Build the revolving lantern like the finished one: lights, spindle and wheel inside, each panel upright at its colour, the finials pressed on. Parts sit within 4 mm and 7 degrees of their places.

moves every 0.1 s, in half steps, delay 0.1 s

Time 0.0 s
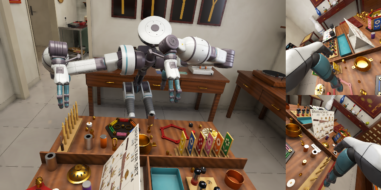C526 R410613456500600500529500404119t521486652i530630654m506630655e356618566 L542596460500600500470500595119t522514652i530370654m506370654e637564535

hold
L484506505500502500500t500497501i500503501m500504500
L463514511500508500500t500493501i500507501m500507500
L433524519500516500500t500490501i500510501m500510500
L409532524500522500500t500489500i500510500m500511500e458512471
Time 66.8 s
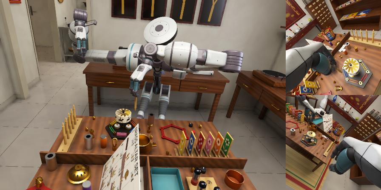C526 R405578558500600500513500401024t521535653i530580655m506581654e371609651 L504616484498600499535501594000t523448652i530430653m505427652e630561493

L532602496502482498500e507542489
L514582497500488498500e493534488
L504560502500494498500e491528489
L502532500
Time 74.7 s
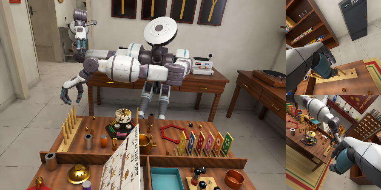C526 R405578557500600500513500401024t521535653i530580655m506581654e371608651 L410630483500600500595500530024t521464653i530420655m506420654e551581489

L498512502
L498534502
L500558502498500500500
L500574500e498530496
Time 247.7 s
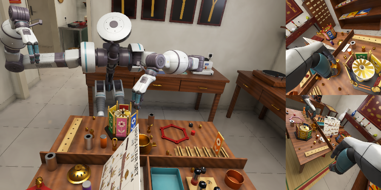C526 R355579499500600500558500418024t521535653i530580655m506581654e281608566 L512619463497600503530498595020t521462653i530422654m506421654e604582568

L634500467500424496500e514490531
L630500467500424496500e509488519
L628504467500424496500e503492508
L626502466500424496500e498488500
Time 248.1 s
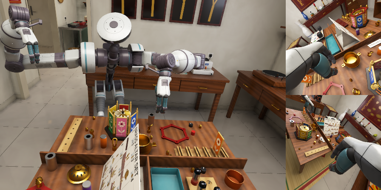C526 R355578499500600500558500418024t521535653i530580655m506581654e281608566 L539619458496600502478498597020t521462653i530422654m506421654e606581574

L628504465500424494500
L630500465502424494500
L632504465502424494500e486492477
L634502465502426496500e482492469
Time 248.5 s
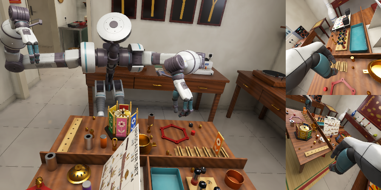C526 R355578499500600500558500418024t521535653i530580655m506581654e281608566 L566619452497600501431497572020t521462653i530422654m506421654e605579571

L636502465500428496500e480492465
L636504463500432494500e475498458
L636508463502436494500e471498454
L632520465502442496500e469504450
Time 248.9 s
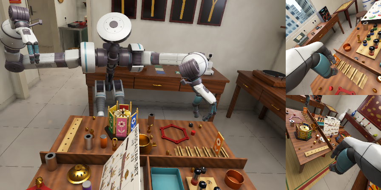C526 R355578499500600500558500418024t521535653i530580655m506581654e281608566 L594619445498600499405498531020t521462653i530422654m506421654e601579563

L616538470500452496500e473514454
L593558476500462496500e475522458
L555570484500474496500
L525564490500484496500
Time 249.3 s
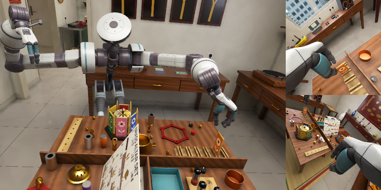C526 R355578499500600500558500418024t521535653i530580655m506581654e281608567 L616627441498600500400498499020t521462653i530422654m506421654e596582555

L506546498500492496500
hold
hold
hold
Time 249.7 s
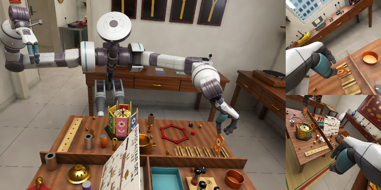C526 R355579499500600500558500418024t521535653i530580655m506581654e281608567 L618635440500600500400500493020t521462653i530422654m506421654e596585554

hold
hold
L498520496
L498538494
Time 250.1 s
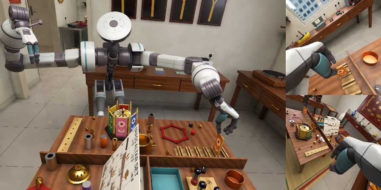C526 R355578499500600500558500419024t521535653i530580655m506581654e281608567 L618635440500600499400500493020t521462653i530422654m506421654e596585554

L498548496502500500500
L500540498
L500524500
hold
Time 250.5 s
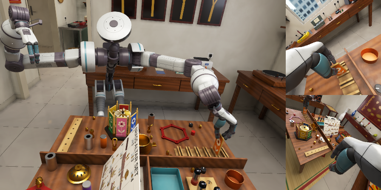C526 R355578499500600500558500418024t521535653i530580655m506581654e281608567 L618644439500600501400500493020t521462653i530422654m506421654e595590553

hold
hold
hold
Lt500494500i501503500m500504500
hold
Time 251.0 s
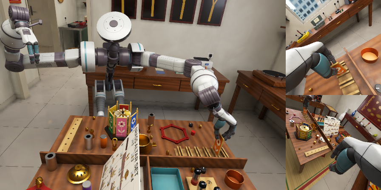C526 R355578499500600500558500418024t521535653i530580655m506581654e281608567 L618644439500600500400500493018t521461654i530422654m506422654e595589553

Lt500494499i500503500m500505499
Lt501492499i500504500m500505499
Lt501492498i500504499m500505498
Lt501493499i500505499m500505499
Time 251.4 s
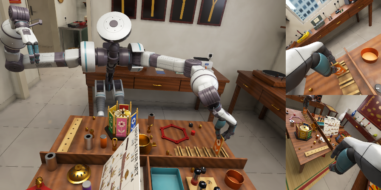C526 R355578499500600500558500418024t521535653i530580655m506581654e281608567 L618644439500600500400500493004t522452653i530427654m506428653e595589553

Lt501493498i499506498m500505498
Lt501492498m500505498
Lt501491497i499506498m501506497
Lt501490497m501506497
Lt500489497i500506498
Li501506498
L500496500
L500480500
L498460500500502500500e500478506
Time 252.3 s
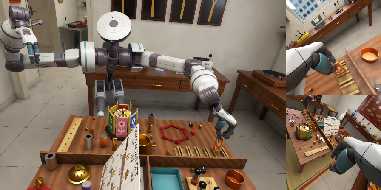C526 R355578499500600500558500418024t521535653i530580655m506581654e281608567 L618643439500600500400500494001t522451653i531429654m506429653e595589553

L486436507500512500500e509466517
L471422516500522500500e518462531
L442420530500536502500e532468552
L413428542500550502500e538472564
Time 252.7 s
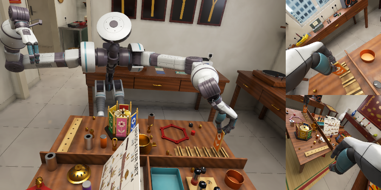C526 R355578499500600500558500418024t521535653i530580655m506581654e281608567 L614630441501600500400501504001t522451653i531429654m506430653e599582559

L393446553500562500500e543484571
L387454554500568502500e541488573
L389466554502570502500e535496568
L393466551502572504500e530496564
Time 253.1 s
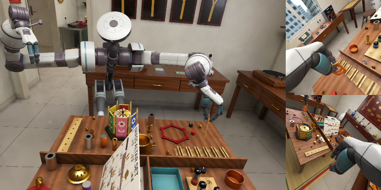C526 R355578499500600500558500418024t521535653i530580655m506581654e281608567 L592619451501600500411501546001t522451653i531429654m506430653e606579574

L397468549502574502500e526496558
L399468547500574504500
L401468547500572504500
L405472546500572504500
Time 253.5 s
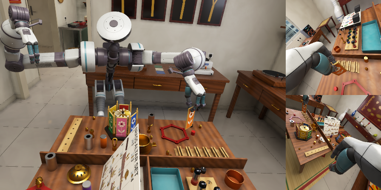C526 R355578499500600500558500419024t521535653i530580655m506581654e281608567 L571612460501600500445501584001t522451653i531429654m506430653e611579584

L405470544500574504500e510500529
L405470544502574504500e508496524
L403468545502574504500e505498514
L403470545500574502500e500500502
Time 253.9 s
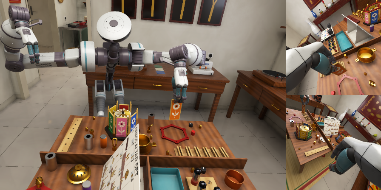C526 R355579499500600500558500419024t521535653i530580655m506581654e281608567 L551606469501600500493500600001t522451653i531429654m506430653e612579589

L401468545500572502500
L397468547502572504500
L391466549502572504500
L385464552502572504500e483496457
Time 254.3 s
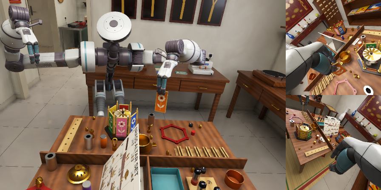C526 R355578499500600500558500418024t521535653i530580655m506581654e281608567 L531599478501600499543500590001t522451653i531429654m506430653e611579585

L385464554502568502500e479488451
L387468552502560502500e472486442
L401482545502546502500e474492448
L420500535502534504500e481502459
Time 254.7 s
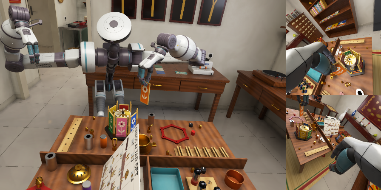C526 R355578499500600500558500418024t521535653i530580655m506581654e281607567 L508592488501600499578500563001t522451653i531429654m506430653e606576575

L451524521502522504500e490512477
L476532508502512502500
L494528502
L498512500500502502500
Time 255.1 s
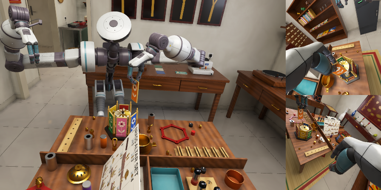C526 R355579499500600500558500419024t521535653i530580655m506581654e281608567 L499597492500600499586500552001t522451653i531429654m506430653e605578572

hold
L500500500
hold
hold
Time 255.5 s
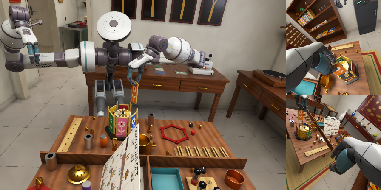C526 R355578499500600500558500418024t521535653i530580655m506581654e281608567 L499597492499600499586501551001t522451653i531429654m506430653e605578572

Re501504492 L502510502504502498500
L502524504506506496500
L506552504502506502500
L512572505495502508500
L523590514491500517500e538564566
